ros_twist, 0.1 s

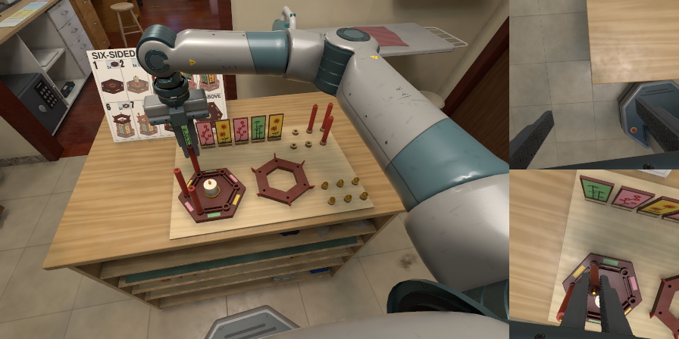R 581 43 140, 0 0 -100, 0 -100 0, 16. L 409 443 228, 0 0 -100, 0 -100 0, 128. Base. Head -14 50. Camera 129 -16 576, 62 -16 -77, -25 -97 0

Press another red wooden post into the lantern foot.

right_twist: {linear: {x: 0.002, y: 0.003, z: -0.036}, angular: {x: 0.00, y: 0.00, z: 0.00}}
right_gripper: {position: 0.000}
left_twist: {linear: {x: 0.000, y: 0.000, z: 0.000}, angular: {x: 0.00, y: 0.00, z: 0.00}}
left_gripper: {position: 0.128}
cmd_vel: {linear: {x: 0.000, y: 0.000}, angular: {z: 0.00}}
head: {pan: 0.00, tilt: 0.00}
